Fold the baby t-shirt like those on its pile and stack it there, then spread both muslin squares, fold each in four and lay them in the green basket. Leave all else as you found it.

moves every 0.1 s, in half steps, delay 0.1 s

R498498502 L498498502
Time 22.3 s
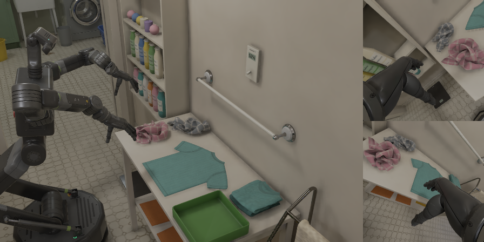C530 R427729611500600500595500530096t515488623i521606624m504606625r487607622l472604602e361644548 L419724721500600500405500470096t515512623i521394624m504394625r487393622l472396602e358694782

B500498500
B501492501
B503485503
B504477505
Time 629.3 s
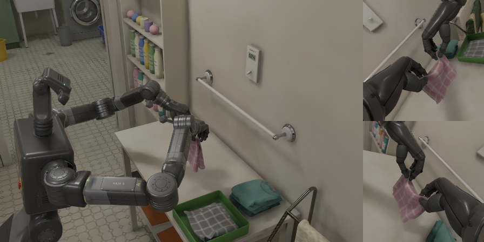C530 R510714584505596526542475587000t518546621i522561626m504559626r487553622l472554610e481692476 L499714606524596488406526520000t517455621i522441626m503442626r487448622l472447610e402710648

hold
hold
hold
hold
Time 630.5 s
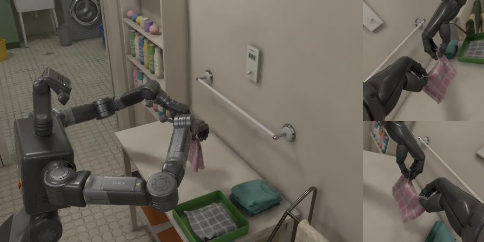C530 R510714584505596526542475587000t518546621i522561626m504559626r487553622l472554610e481692476 L499714606524596488406526520000t517455621i522441626m503442626r487448622l472447610e402710648

hold
hold
hold
hold
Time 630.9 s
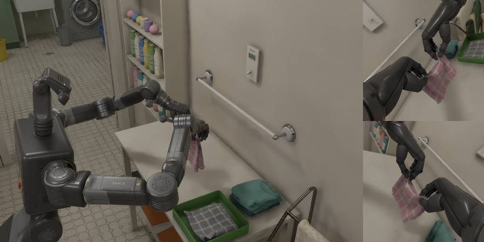C530 R510714584505596526542475587000t518546621i522561626m504559626r487553622l472554610e481692476 L499714606524596488406526520000t517455621i522441626m503442626r487448622l472447610e402710648

hold
hold
hold
B500496500
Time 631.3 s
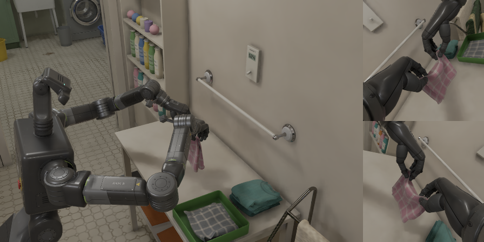C530 R510714584505596526542475587000t518546621i522561626m504559626r487553622l472554610e481692476 L499714606524596488406526520000t517455621i522441626m503442626r487448622l472447610e402710648

B500486500
B500472500
B500458500
B500449500
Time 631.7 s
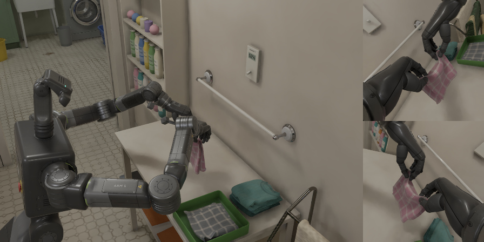C530 R513714578505597525542475587000t518546621i522561626m504559626r487553622l472554610e484692470 L502714600524596488406526520000t517455621i522441626m503442626r487448622l472447610e405710643

B500445500
B500447500
B500453500
B500464500
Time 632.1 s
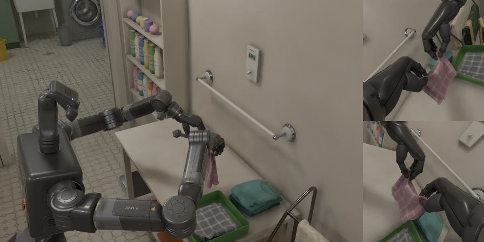C530 R524714555504596526542474587000t518546621i522561626m504559626r487553622l472554610e494692450 L513714577524596488406526520000t517455621i522441626m503442626r487448622l472447610e415710622

B500477500
hold
hold
L494498507498500500500
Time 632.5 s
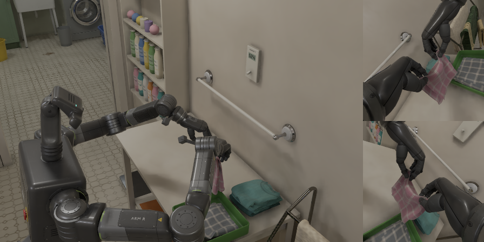C530 R528714548504596526542475587000t518546621i522561626m504559626r487553622l472554610e499692440 L517714570524596488406526520000t517455621i522441626m503442626r487448622l472447610e420710612

hold
hold
hold
hold
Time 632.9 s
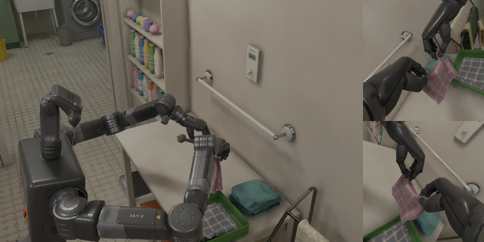C530 R528714549505596526542475587000t518546621i522561626m504559626r487553622l472554610e499692440 L517714571524596488406526520000t517455621i522441626m503442626r487448622l472447610e420710613

hold
hold
hold
hold
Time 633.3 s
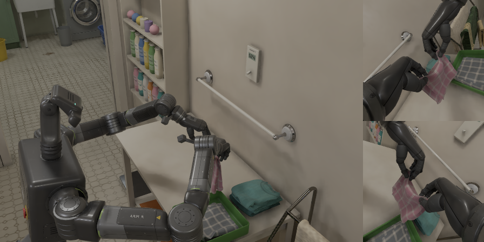C530 R528714549505596526542475587000t518546621i522561626m504559626r487553622l472554610e499692440 L517714571524596488406526520000t517455621i522441626m503442626r487448622l472447610e420710612

hold
R506496483 L506498483500500498500
R511496466 L511496468499500496500
R515496456502498498500 L515496456499500494500
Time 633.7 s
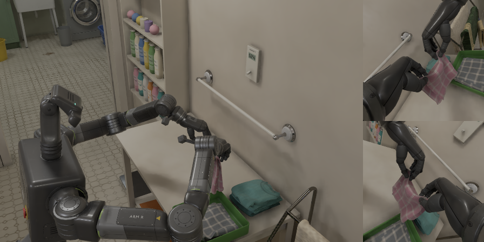C530 R529714547505597526542475587000t518546621i522561626m504559626r487553622l472554610e499692439 L518714569525596488406527520000t517455621i522441626m503442626r487448622l472447610e420710612

R517496457 L515496456499500494500
R517496459 L515498458499500494500
R516496461 L514498462497500493500
R515496458502498498500 L516498461497500493500
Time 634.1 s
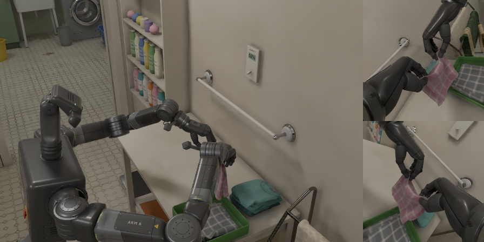C530 R533714537505596527541473587000t518546621i522561626m504559626r487553622l472554610e497694431 L522714559529595486407532520000t517455621i522441626m503442626r487448622l472447610e425711607

R515498458 L516498461499500494500
R516498461 L515498458499500494500
R516498461 L514500460500498492500
R516500461502498500500e491500474 L514500462500498492500
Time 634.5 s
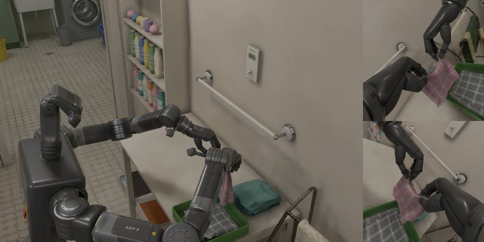C530 R536714529505596528540472587000t518546621i522561626m504559626r487553622l472554610e496695426 L525713552533593486408535520000t517455621i522441626m503442626r487448622l472447610e428712603

R516502461 L514502460500500492500
R516500461 L516502461500500492500
R516502461502498500500 L516504461500500492500
R516504461 L516504462500500492500
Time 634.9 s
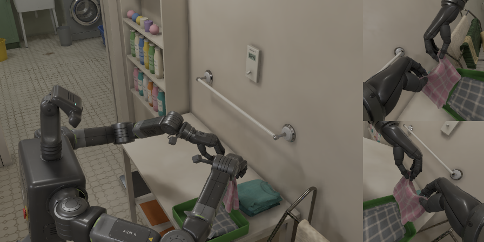C530 R540714521505595529540471587000t518546621i522561626m504559626r487553622l472554610e494696420 L529714543538591486410540519000t517455621i522441626m503442626r487448622l472447610e432714598

R514504464 L514504464500500492500
R509500477 L507500477
R502498492
hold
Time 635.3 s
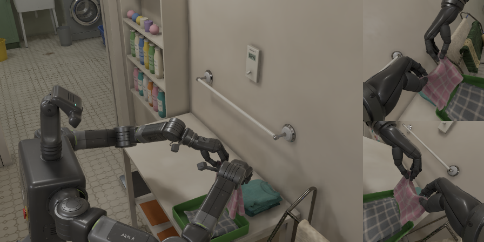C530 R543715515504595530539471587000t518546621i522561626m504559626r487553622l472554610e492697416 L532715537542590486412544519000t517455621i522441626m503442626r487448622l472447610e434716594

hold
hold
hold
hold
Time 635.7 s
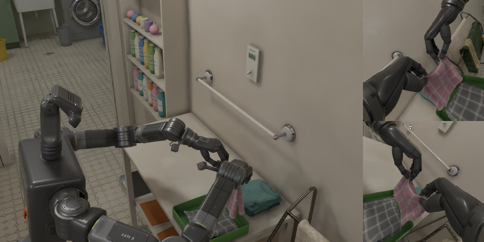C530 R543715515504595530539471587000t518546621i522561626m504559626r487553622l472554610e492697416 L532715537542590486412544519000t517455621i522441626m503442626r487448622l472447610e434716594

R496496501
hold
hold
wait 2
R498498502
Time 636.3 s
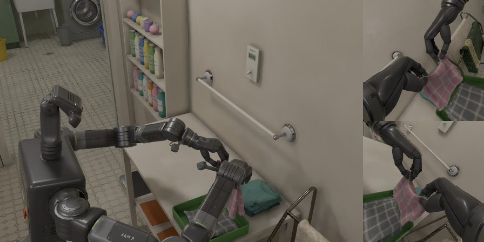C530 R543715515504595530539471587000t518546621i522561626m504559626r487553622l472554610e492697416 L532715537542590486412544519000t517455621i522441626m503442626r487448622l472447610e434716594

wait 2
R484500497 L486500499e494498507
R473504494 L473504494
R467508491 L467508491
R469512490 L469514490
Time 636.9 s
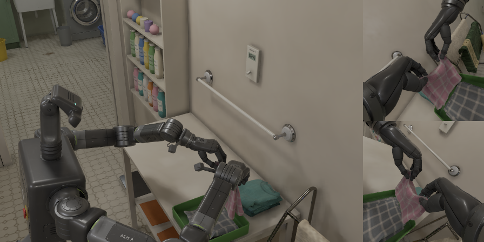C530 R539716514504595530539471587000t518546621i522561626m504559626r487553622l472554610e490697413 L528716536542590486412544519000t517455621i522441626m503442626r487448622l472447610e433717596

R478518489 L477518491
R485520495 L485520493
R492520498 L492522498
R498520502 L498520502
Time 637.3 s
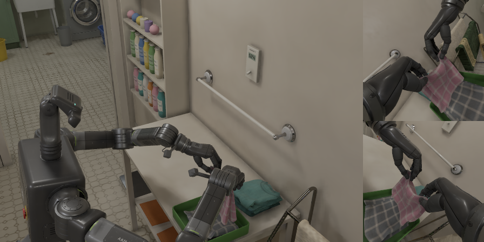C530 R536720512504595530539471587000t518546621i522561626m504559626r487553622l472554610e489698410 L525720535542590486412544519000t517455621i522441626m503442626r487448622l472447610e431720596

R507518506500498500500 L507518508
R514514509 L514514509
R520510512 L520510510
R524506513 L524506513
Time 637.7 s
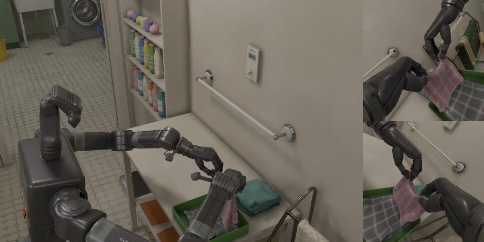C530 R539725514504595530538471588000t518546621i522561626m504559626r487553622l472554610e490701412 L528725536542590486412544519000t517455621i522441626m503442626r487448622l472447610e431722595

R523502515 L523502515498498498500
R522502513 L522502513499496496500
R518502512 L518502510499496496500
R514500509 L512502509499498494500
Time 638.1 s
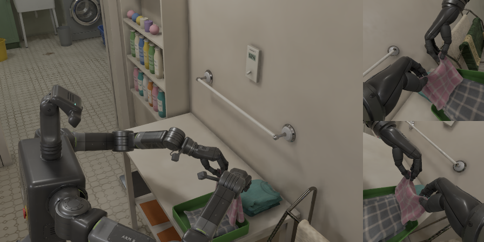C530 R544726516504595530538471588000t518546621i522561626m504559626r487553622l472554610e491701416 L533726538543589486412545517000t517455621i522441626m503442626r487448622l472447610e432722594

R507498506 L505500507
hold
hold
L498498500
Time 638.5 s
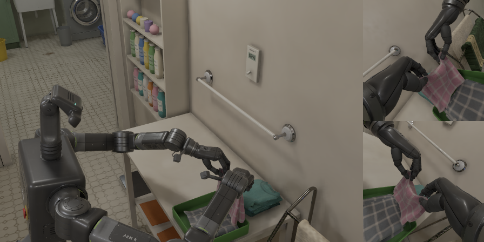C530 R546726517504595530538471588000t518546621i522561626m504559626r487553622l472554610e492702418 L535726539545588486413547517000t517455621i522441626m503442626r487448622l472447610e431722594

hold
hold
hold
hold
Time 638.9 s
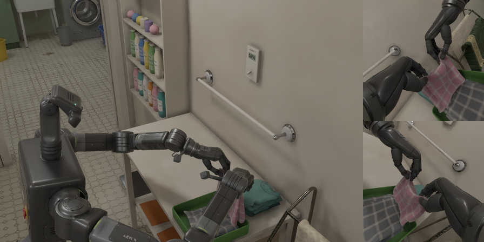C530 R546726517504595530538471588000t518546621i522561626m504559626r487553622l472554610e492702418 L535726539545588486413547517000t517455621i522441626m503442626r487448622l472447610e432722594

hold
hold
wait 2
R496504499 L496502501
R492510498500496500500 L492508498
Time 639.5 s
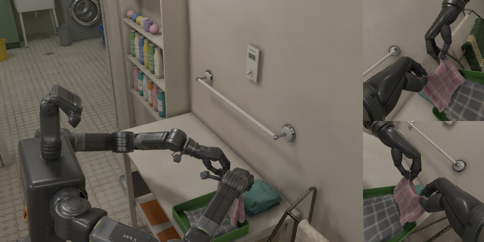C530 R546726517504595530538471588000t518546621i522561626m504559626r487553622l472554610e492702418 L535726539545588486413547517000t517455621i522441626m503442626r487448622l472447610e431723594

R487512495498494502500e499500496 L487512495502498500500
R481510494 L481512492504494501500
R475512491496498501500 L474514488504492501500
R471516490496498501500 L470514486504494503500e494508499
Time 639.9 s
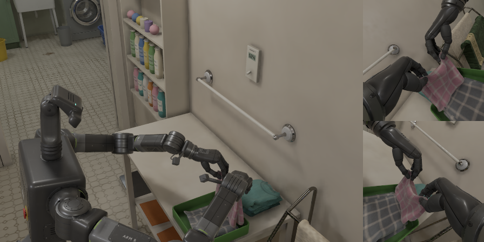C530 R544729516503596529536472589000t518546621i522561626m504559626r487553622l472554610e492702416 L533729538545588488413547516000t517455621i522441626m503442626r487448622l472447610e431725594

R468520487496498501500 L468520485505496505500
R466522487495496503500 L468522485507496508500
R464528484493496503500 L465530482506498511500
R464530484491498502500 L467530483503500513500
